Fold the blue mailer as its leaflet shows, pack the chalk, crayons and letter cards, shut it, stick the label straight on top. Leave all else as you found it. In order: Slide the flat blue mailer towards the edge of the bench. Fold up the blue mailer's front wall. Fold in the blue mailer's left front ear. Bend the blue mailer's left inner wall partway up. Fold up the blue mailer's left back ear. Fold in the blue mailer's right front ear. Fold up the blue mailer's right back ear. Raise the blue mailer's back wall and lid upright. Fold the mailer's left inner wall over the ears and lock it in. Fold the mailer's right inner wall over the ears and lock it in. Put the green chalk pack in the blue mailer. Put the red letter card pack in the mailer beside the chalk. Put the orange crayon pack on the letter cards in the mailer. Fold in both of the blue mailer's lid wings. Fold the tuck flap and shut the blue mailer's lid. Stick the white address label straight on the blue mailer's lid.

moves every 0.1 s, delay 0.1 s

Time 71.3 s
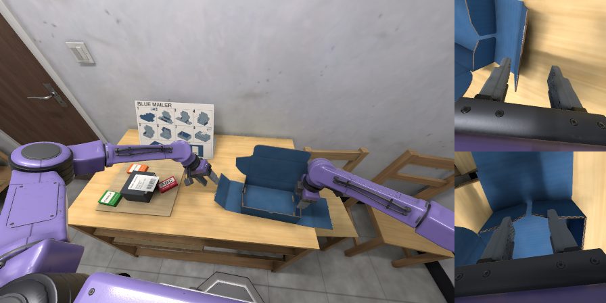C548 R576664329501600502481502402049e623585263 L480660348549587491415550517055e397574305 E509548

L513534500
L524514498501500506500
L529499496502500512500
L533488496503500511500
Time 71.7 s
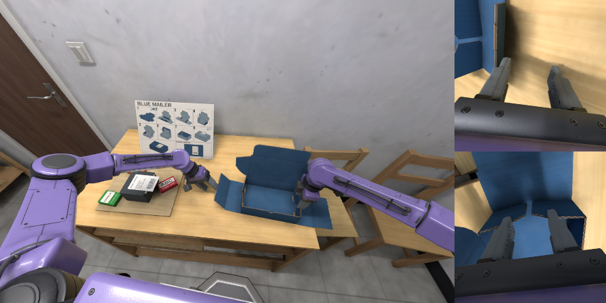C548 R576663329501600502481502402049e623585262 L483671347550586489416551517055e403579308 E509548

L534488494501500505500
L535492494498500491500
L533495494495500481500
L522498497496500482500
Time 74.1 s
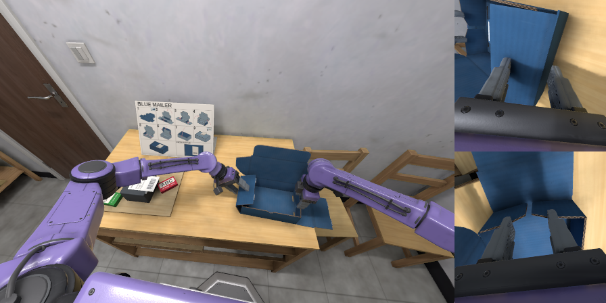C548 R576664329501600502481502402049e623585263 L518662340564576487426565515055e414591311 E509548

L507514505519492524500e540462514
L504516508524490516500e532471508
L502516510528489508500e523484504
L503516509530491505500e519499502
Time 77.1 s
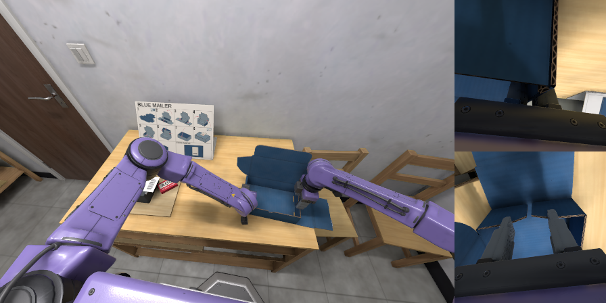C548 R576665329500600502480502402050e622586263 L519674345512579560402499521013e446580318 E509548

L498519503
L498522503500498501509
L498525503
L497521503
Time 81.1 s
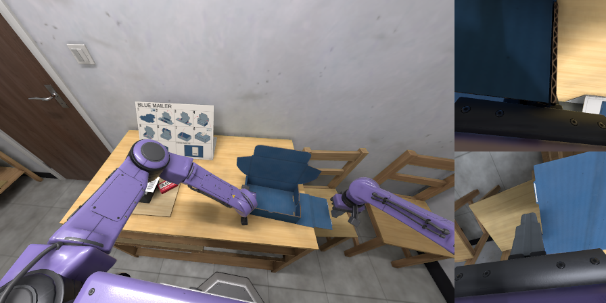C548 R616680321500600500402500520000e629585249 L519677345511580559402499520014e447581317 E509548

R492506506
R492501504
R494499503
R495495503
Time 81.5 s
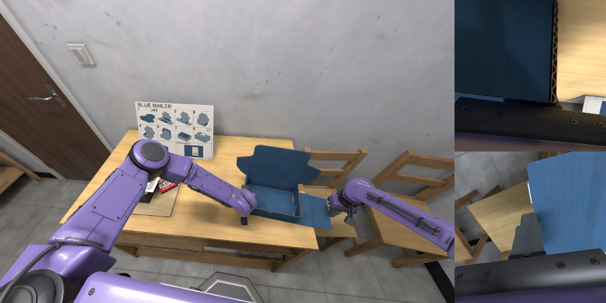C548 R615682322500600500402500521000e628586251 L519677345511580559402499520014e447581317 E509548

R495491503 L499510503
R495486503
R493482503
R492477503e503496494
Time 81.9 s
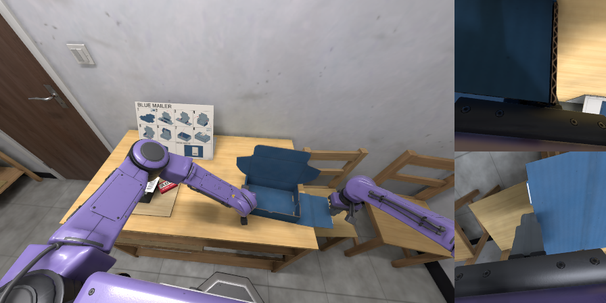C548 R614678322501600500402501521000e628584250 L519677345511580559402499521014e447581317 E509548

R489474504
R484473505
R479474506
R474478507
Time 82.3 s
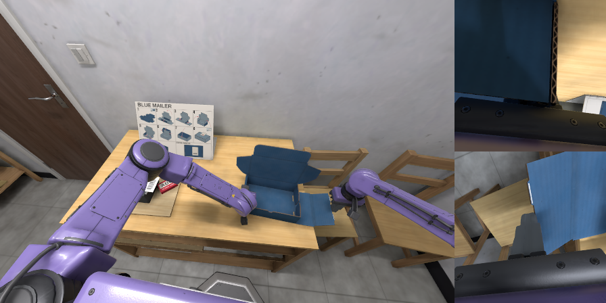C548 R611668323501600500402501521000e629582248 L519677345511580559402499521014e447581317 E509548

R472485507
R477499507
R484510505499499500540
R492513503499500500540
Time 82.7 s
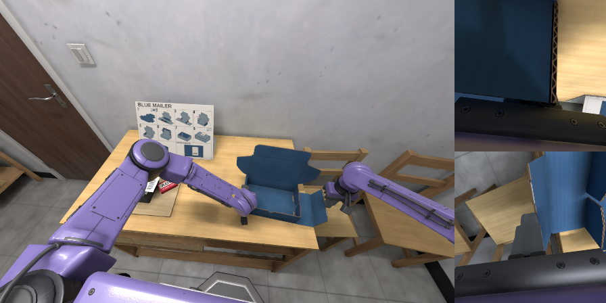C548 R602665324501600500402501521007e628581251 L519677345511580559402499521014e447581317 E509548

R495508502500500501540
R499504502500500501518
hold
hold
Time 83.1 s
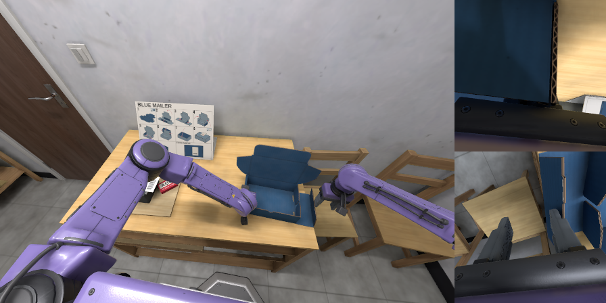C548 R601666324500600500402500521055e628581252 L519677345511580559402499521014e447581317 E509548

R500503502500500501500
R501509501501500509500
R502515501503500518500
R500515501504500524500
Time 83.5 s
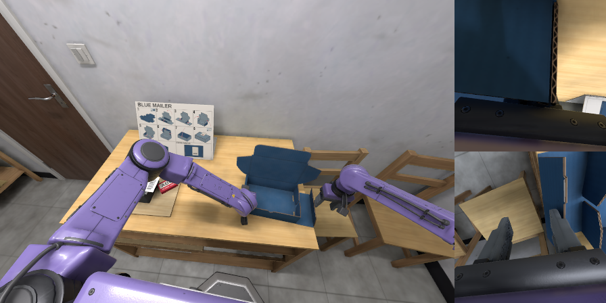C548 R601668324494600501402494521055e628581251 L519677345511580559402499521014e447581317 E509548

R495510503505500526500
R489503505506500526500e502509489
R485499505506500526500e501510491
R484497505506500526500e500511494
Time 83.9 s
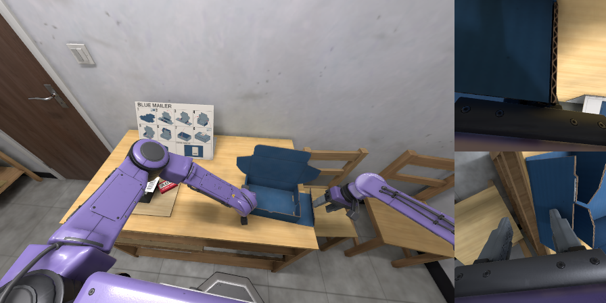C548 R598670325459591508411459519055e630585245 L519677345511580559402499520014e447581317 E509548

R485497505505500524500
R489498505504500517500
hold
hold
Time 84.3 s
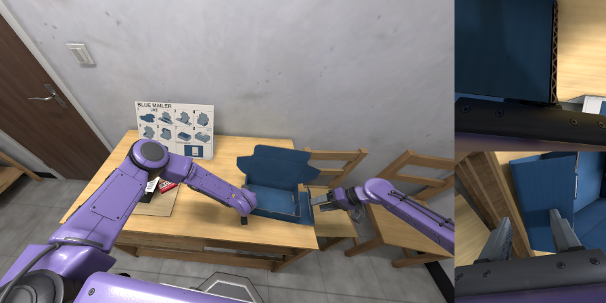C548 R594669326440579513423439516055e629587245 L519677345511580559402499520014e447581317 E509548

hold
R500501502
R499502502500500502500
R495504502501500510500
R491507503503500520500
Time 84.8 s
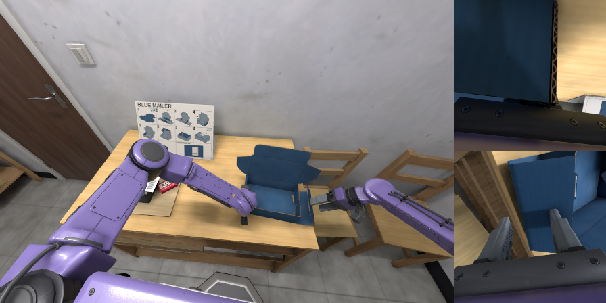C548 R594669326439578513424437516055e629588245 L519677345511580559402499520014e447581317 E509548

R487509504504500525500
R486508505504500523500
R485500505503500512500
R484491505500500501496
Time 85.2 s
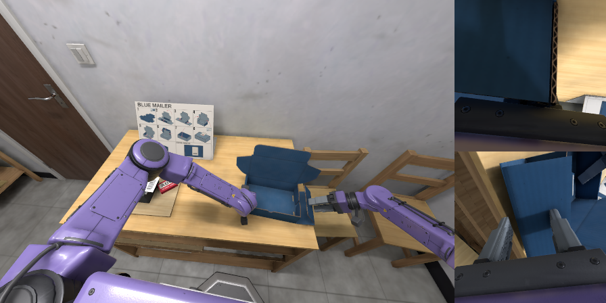C548 R589671327420558516444418512055e626594248 L519677345511580559402499520014e447581317 E509548

R479482506498500490500
R473479507496499483504
R465483509495499477500e503483505
R462490510494500473500
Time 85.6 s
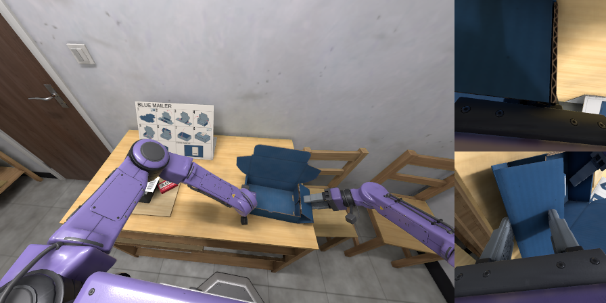C548 R582665328428567515434426514056e628588248 L519677345511580559402499520014e447581318 E509548

R469501509496502469500
R482509508500504468500
R494515508508507471500
R500517509516509477500
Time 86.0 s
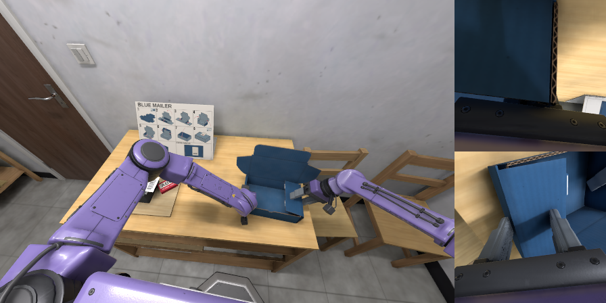C548 R572665331458590514412456518055e627583253 L519677345511580559402499520014e447581317 E509548

R502516509523510482500e503504490
R502514509527509484500e503511487
R501512509526507482500
R501511509523506479500
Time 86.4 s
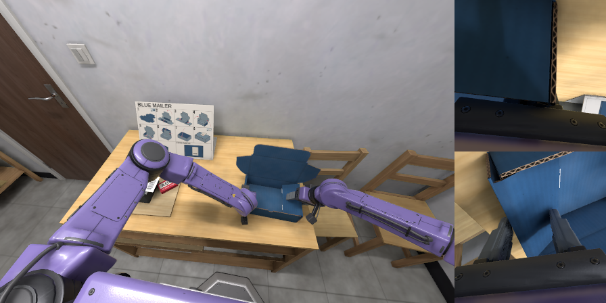C548 R572670333483589543406473519055e628586250 L519677346511580559402498520014e447581318 E509548

R504509508516504476500
R508508507510502474500
R513509504502500473500
R516510503498500474500
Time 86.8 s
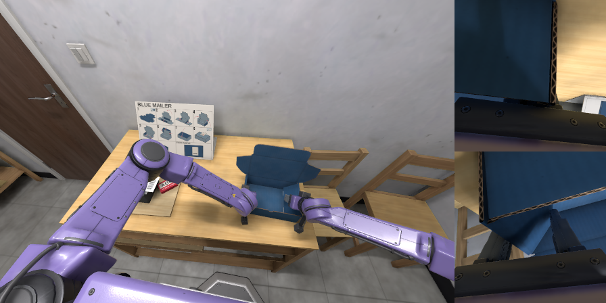C548 R573672335506580559402493520055e626590253 L519676345511580559402498520014e447581317 E509548

R513508502496501482500
R508505502497501490460
R504503502499500497460
R504502502500500498473
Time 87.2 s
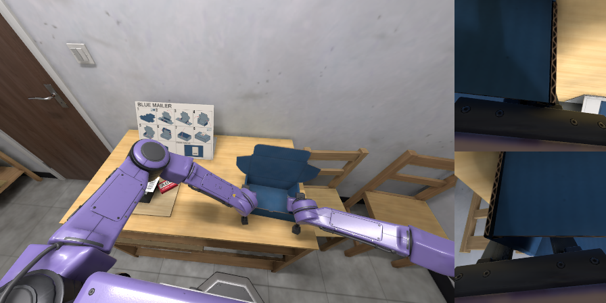C548 R577674335525578558403516520023e623592258 L519676346511580559402498520014e447581317 E509548

hold
R500504502499501497500
R500504502499501500500
R500504502500501503500
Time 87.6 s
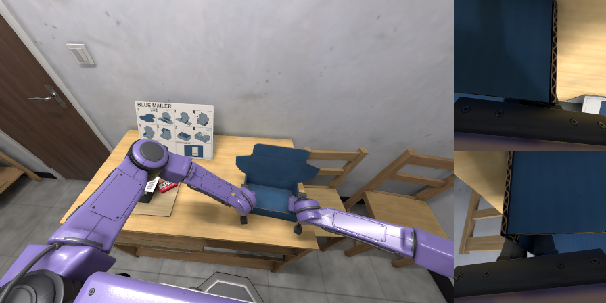C548 R577674335521578559403512519016e623592257 L518676346511580559402498520014e446581317 E509548

R500504501501501506500
R500503502501501508490
hold
R501503501500501502495
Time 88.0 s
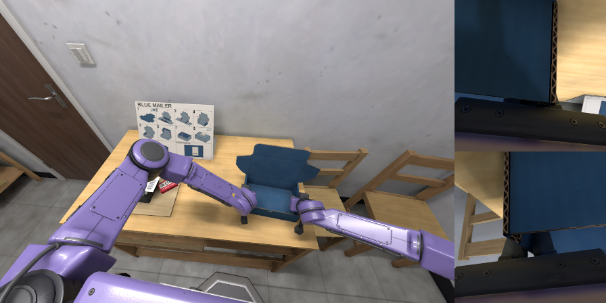C548 R577674335514579560402502520013e625591254 L519676346511580559402498520014e447581317 E509548

hold
hold
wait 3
R502508501499500500509
R502512501
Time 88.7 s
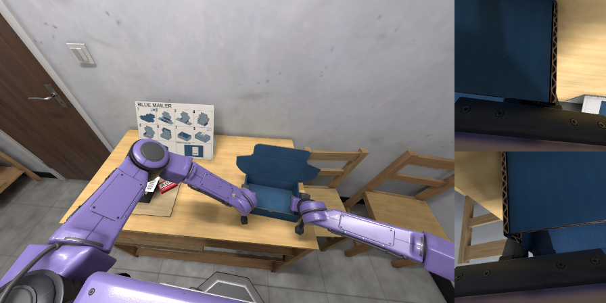C548 R577674335514579560402502520012e625591254 L519676346511580559402498520014e447581317 E509548

R502517501
R502521501
R502526501
R502530501e494515503
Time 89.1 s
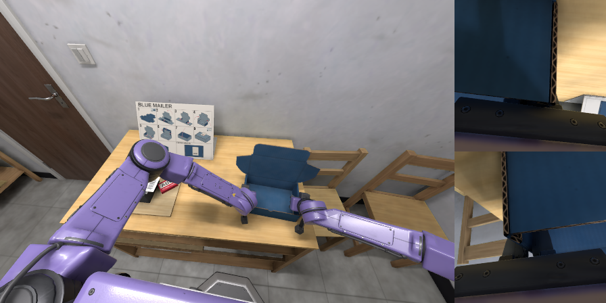C548 R577674336513579560402501520014e626591255 L519677347510580559402498519014e448581318 E509548

R503527501499501499509
hold
hold
hold
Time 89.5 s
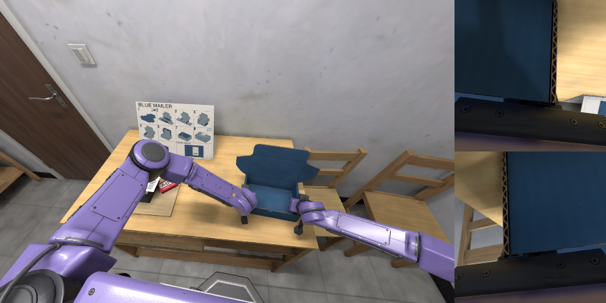C548 R577677336513580559402501520014e625593256 L519677347510580559402498519014e448581318 E509548

R503519503
hold
hold
R502503504499500500500 L502503504499500500500
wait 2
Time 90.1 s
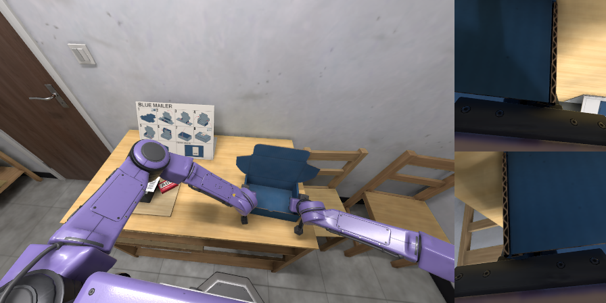C548 R577677335512581558402501520014e625592255 L519677346510580559402498519014e448581318 E509548

hold
hold
hold
R500500501500500500500 L500500501
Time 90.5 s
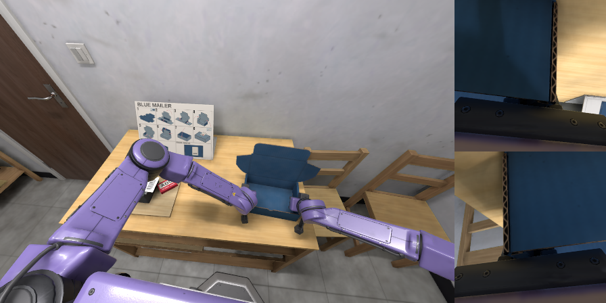C548 R577677335512581557402501520014e624592254 L519676346510580559402499519014e447581317 E509548

hold
hold
hold
hold
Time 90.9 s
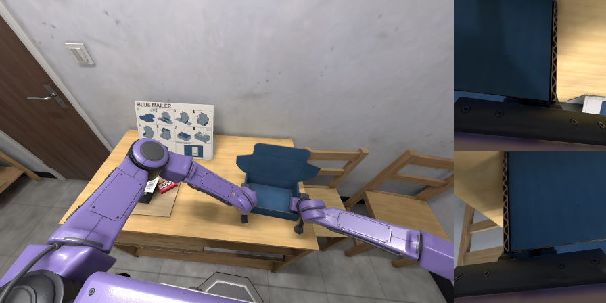C548 R577677335512582557402501520014e624592254 L519676346511580559402499519014e447580316 E509548

R500501499500500500516 L500501499500500500516
hold
hold
hold
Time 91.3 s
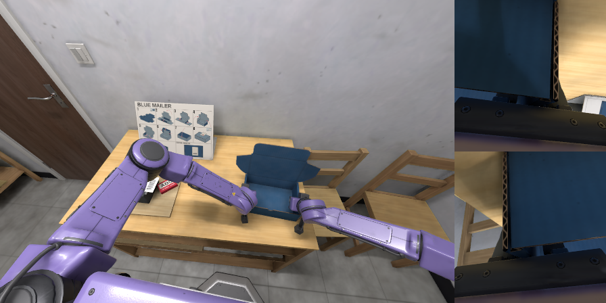C548 R577677335512582556402501520030e624592254 L519676346511580559402499519030e447581317 E509548

R500499500 L500499499499500500500
R500493497497500500500 L499488495494500501500
R500484494491500501500 L497476492486500502500
R500471492485500503500e502490500 L495463492479500503500e482470503
R500462492482499504500e505478499 L490458494474500505500e478471500
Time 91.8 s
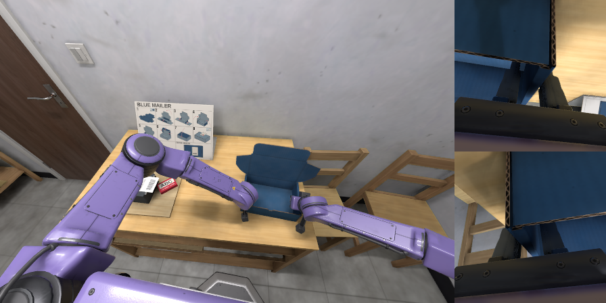C548 R576673333512585551402501520030e625590253 L518671344509586550402499519030e445577317 E509548

R503461495481494503500e505477500 L484455499467499506500e475476500
R510463499482490502500 L474458501465501506500e473484499
R513467501482488501500 L457471501474508504500e458493497
R515467501482487500500 L442485499487516500540e440497492
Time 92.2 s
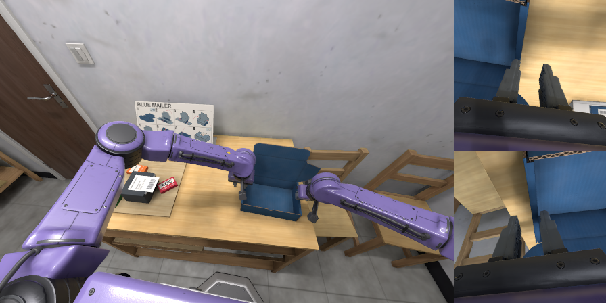C548 R579660332506595532401502512030e627582253 L511656343503599515402500520030e437568317 E509548

R514467500481487500500 L429496498497520498540e425500484
R512467500483486500500 L425499498501521496540e422503476
R510473502488483500500 L424500497502521496516e423506468
R508480503494480500500 L426501498503521496500e428507461
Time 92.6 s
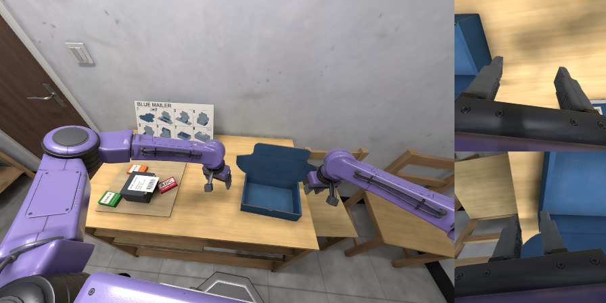C548 R584648332502599511400502495030e627577255 L487653343508599509410504543083e413567312 E509548

R507485503498479500500 L426501497503521497500e434508455
R506486502500479501500 L426501497503522497500e439509449
R506486502501479501500 L425500497502522497500e447511446
R506486503501478501500 L425501498502522497500
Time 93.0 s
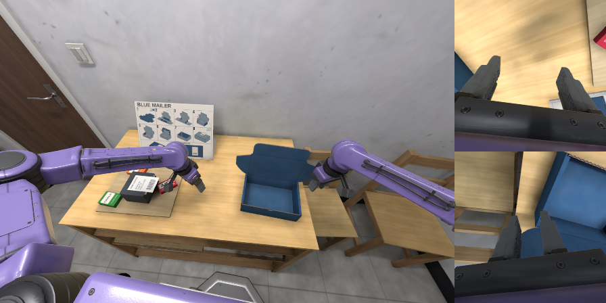C548 R586642333498600508406501466030e627575255 L457654342517598509427506568083e383571292 E509548

R505486503501478501500 L425501498502521497500
R505486504500478501500 L426500498503521497500
R506486504500479501500 L427500498503521496500
R506486504500479501500 L427500498503521496500
